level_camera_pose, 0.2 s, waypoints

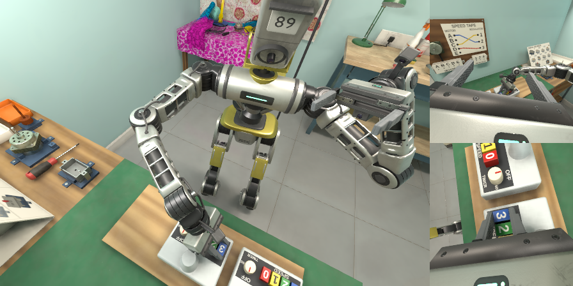R 64 611 137, 54 80 -27, -46 0 -89, 31. L 275 234 295, -82 7 -56, -53 25 81, 110. Base. Camera 678, 6 75 66, 100 -8 0
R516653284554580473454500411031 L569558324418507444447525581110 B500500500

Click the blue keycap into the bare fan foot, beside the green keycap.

R516653284554580473454500411021
